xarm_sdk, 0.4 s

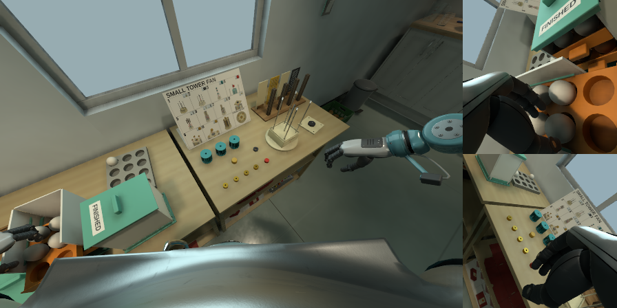R 340 -353 253, 3 2 -100, 51 86 3, 25, tips 15 27 125, 21 67 125, 5 67 125. L 165 551 186, 7 24 -97, -96 29 0, 45, tips 15 -17 125, 21 -77 126, 4 -76 126. Base. Head -3 55. Camera 110 -4 675, 57 -3 -82, -5 -100 0
right.set_servo_cartesian([340.4, -353.1, 252.9, 178.1, 0.7, 149.6])
right.set_gripper_position(224)
right.move_thumb(14.7, 26.6, 124.7)
right.move_index(20.9, 66.6, 125.3)
right.move_middle(4.5, 67.3, 124.9)
left.set_servo_cartesian([164.9, 550.7, 185.9, 179.8, 14.3, -106.9])
left.set_gripper_position(396)
left.move_thumb(15.1, -16.8, 124.6)
left.move_index(21.3, -76.9, 125.6)
left.move_middle(3.5, -76.0, 125.5)
base.move(0.0, 0.0, 0.0)
head.move(-3.1, 54.9)

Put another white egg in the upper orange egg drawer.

right.set_gripper_position(226)
right.move_thumb(14.8, 26.4, 123.9)
right.move_index(20.8, 66.7, 125.2)
right.move_middle(4.6, 67.3, 124.9)
left.set_servo_cartesian([203.2, 534.1, 219.6, 179.6, 11.9, -114.7])
left.set_gripper_position(393)
left.move_thumb(15.2, -16.7, 124.6)
left.move_index(21.3, -75.9, 125.6)
left.move_middle(3.6, -76.1, 125.5)
base.move(-0.2, 0.2, 0.0)
